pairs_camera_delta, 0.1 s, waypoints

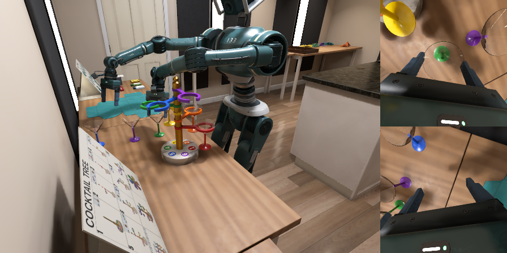R -440 -136 1164, -12 96 24, -82 -24 51, 100. L -172 -62 1107, -6 97 22, -95 -13 30, 85. Base. Camera 566, -2 -89 -46

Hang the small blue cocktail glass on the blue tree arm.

R: position x=+1 y=+0 z=-1 rotation rx=+0.0 ry=-0.1 rz=-0.1 | L: position x=-3 y=-29 z=-8 rotation rx=+0.1 ry=+0.0 rz=+0.1 grip=-5 | base forward=+0 left=+0 turn_left=+0.0
